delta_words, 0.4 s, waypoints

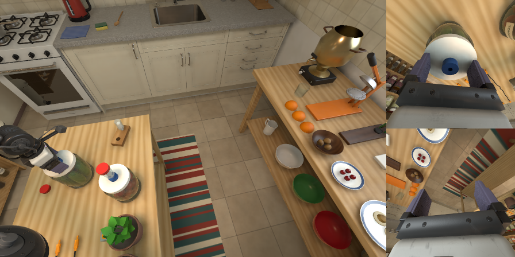R 622 350 51, -1 100 5, -54 4 -84, 94. L -526 601 255, 4 100 4, 75 0 -66, 80. Base. Camera 777, 0 83 56, 100 0 0

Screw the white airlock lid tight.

R right 2 up 1 near 2 tipaway 0 L right 3 down 13 near 4 cw 49 tipright 1 open 1 B500500500
